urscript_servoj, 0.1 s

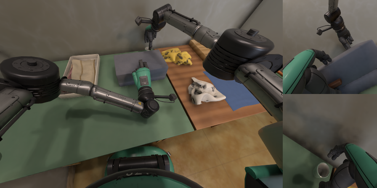R joints 98 10 -85 35 71 -51 20, 786 -98 78, 3 1 -100, 99 16 3, 66, tips 15 7 124, 24 87 126, 7 88 125, -10 40 66, -21 39 60. L joints 91 11 -115 108 -13 -107 116, 533 -45 68, 79 3 -62, -61 -11 -78, 78, tips 15 0 125, 24 -93 126, 6 -94 126, -10 -40 66, -21 -39 60. Torso joints 160. Base. Head -4 44. Camera 180 -6 425, 53 -5 -84, -7 -100 2
servoj([1.7175, 0.1758, -1.4864, 0.6127, 1.2452, -0.8858, 0.3558]) # right
rq_move(80) # right
set_thumb([0.015, 0.007, 0.124]) # right
set_index([0.024, 0.087, 0.126]) # right
set_middle([0.007, 0.088, 0.125]) # right
set_ring([-0.010, 0.040, 0.066]) # right
set_little([-0.021, 0.039, 0.060]) # right
servoj([1.5897, 0.1993, -2.0013, 1.8899, -0.2342, -1.8690, 2.0222]) # left
rq_move(47) # left
set_thumb([0.015, 0.000, 0.125]) # left
set_index([0.024, -0.093, 0.126]) # left
set_middle([0.006, -0.094, 0.126]) # left
set_ring([-0.010, -0.040, 0.066]) # left
set_little([-0.021, -0.039, 0.060]) # left
set_torso([0.160])
set_base([0.000, 0.000, 0.0000])
set_head([-0.0687, 0.7685])

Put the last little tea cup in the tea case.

servoj([1.7172, 0.1607, -1.4812, 0.5827, 1.2543, -0.8861, 0.3361]) # right
set_thumb([0.015, 0.006, 0.124]) # right
set_index([0.024, 0.088, 0.126]) # right
set_little([-0.021, 0.039, 0.059]) # right
set_index([0.024, -0.094, 0.126]) # left
set_base([0.000, 0.000, 0.0001])
set_head([-0.0661, 0.7675])
